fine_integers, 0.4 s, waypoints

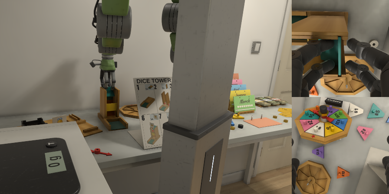R 174 -531 314, 9 -33 -94, -97 18 -16, 126, tips 18 -74 147, 18 74 147, -18 74 147, -18 -74 147. L 489 -161 164, -1 -1 -100, 90 -44 0, 17, tips 19 17 147, 18 -16 147, -18 -16 147, -18 15 146. Base. Camera -418 687 460, 59 -77 -26, -78 -62 6
17410,-53051,31356,18691,-23051,4735,12610,1836,-7385,14667,1842,7368,14672,-1842,7367,14672,-1842,-7367,14673,48884,-16123,16441,26637,16565,-230,1712,1861,1662,14703,1842,-1649,14663,-1842,-1631,14696,-1842,1548,14637,0,0,0

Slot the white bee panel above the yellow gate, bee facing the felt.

17413,-53068,31348,18687,-23047,4752,12610,1835,-7381,14669,1842,7362,14674,-1842,7362,14675,-1842,-7362,14675,48895,-14797,20770,25600,16393,332,2458,1861,2028,14704,1842,-2044,14663,-1842,-2003,14696,-1842,2030,14724,-1,0,0
